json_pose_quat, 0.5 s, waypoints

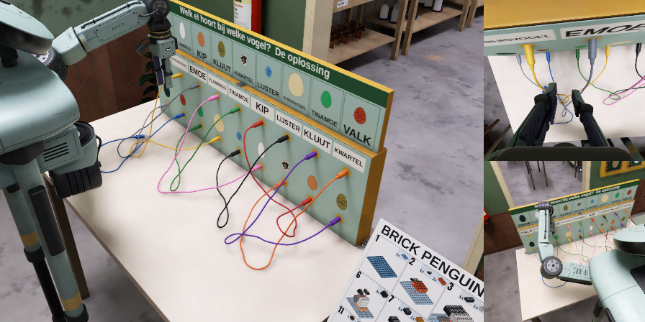R 655 261 240, 2 0 -100, -9 -100 0, 26. Base. Camera -58 -990 922, 52 63 -58, 77 -64 0
{"arm": {"position": [0.655, 0.261, 0.240], "rotation": [0.000, 0.999, -0.043, 0.012], "gripper": 0.026}, "base": [0.000, 0.000, 0.000]}

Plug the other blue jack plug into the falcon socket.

{"arm": {"position": [0.609, 0.335, 0.161], "rotation": [0.000, 0.986, -0.167, 0.009]}}
